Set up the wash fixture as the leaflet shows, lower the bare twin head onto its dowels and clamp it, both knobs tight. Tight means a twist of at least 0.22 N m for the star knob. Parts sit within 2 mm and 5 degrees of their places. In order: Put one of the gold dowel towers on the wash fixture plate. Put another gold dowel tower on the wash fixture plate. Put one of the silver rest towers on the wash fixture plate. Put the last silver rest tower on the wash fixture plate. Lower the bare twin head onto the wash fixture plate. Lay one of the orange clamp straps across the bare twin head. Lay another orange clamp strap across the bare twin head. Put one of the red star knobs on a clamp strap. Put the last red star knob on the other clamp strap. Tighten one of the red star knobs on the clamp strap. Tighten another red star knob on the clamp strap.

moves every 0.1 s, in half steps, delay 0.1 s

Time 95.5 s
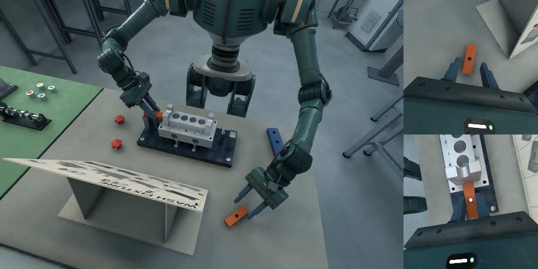C551 R462630373552584485477497403023e410604449 L536649294448578464443500582046e600606380

R500510500
R500510500e506510502
R500510500
hold
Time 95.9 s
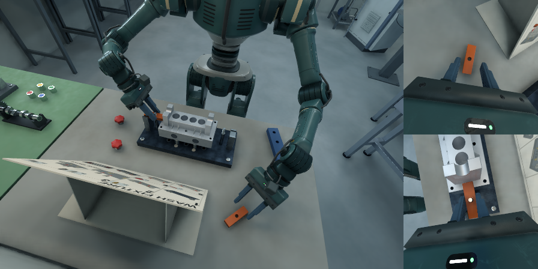C551 R462632373552584485477497403023e411604450 L536649294448578464443500582046e600606380

hold
R500500500
hold
hold
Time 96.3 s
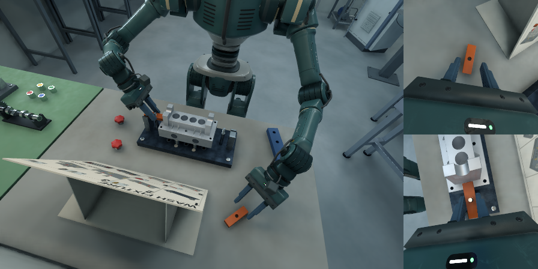C551 R462632373552584485477497403023e411605450 L536649294448578464443500582046e601606380

hold
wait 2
R500500500500500500523
hold
hold
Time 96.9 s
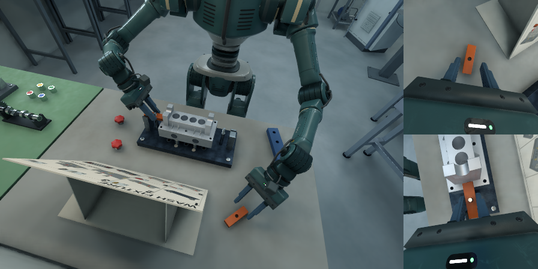C551 R462632373552584485477497403028e411605450 L536649294448578464443500582046e601606380

R499498502
R493482503
R488464503
R485458504
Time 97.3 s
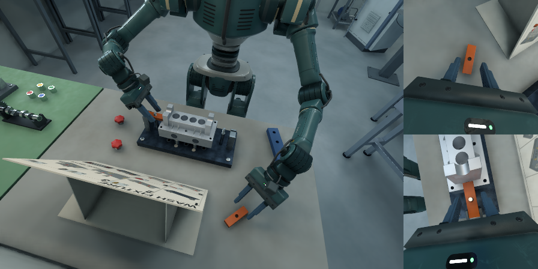C551 R462631373552584485477497403046e410604450 L536649294448578464443500582046e601606380

R488466503
R493480503
hold
hold
